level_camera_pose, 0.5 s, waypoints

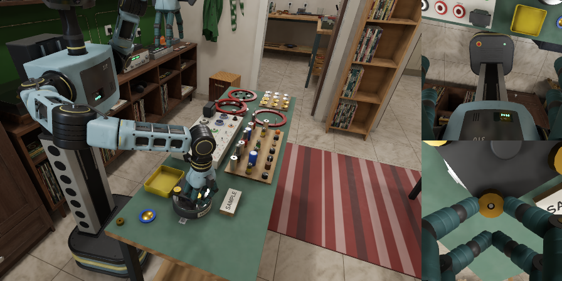R -15 579 532, -1 100 0, 81 1 59, 18, tips 19 -17 130, 19 16 130, -19 6 127, -19 -6 127. L -129 170 852, 0 100 0, -19 0 -98, 112, tips 19 66 131, 19 -66 131, -19 -66 131, -19 66 131. Base. Camera 680, 2 56 83, 100 -3 0
R496645383499600500581501559018t500500500i500500500m500500500r500500500 L468543463500600500481500402112t500500500i500500500m500500500r500500500 B500500500

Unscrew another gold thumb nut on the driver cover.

R498644385500600500539500592003t500514495i500479491m500488495r500512494
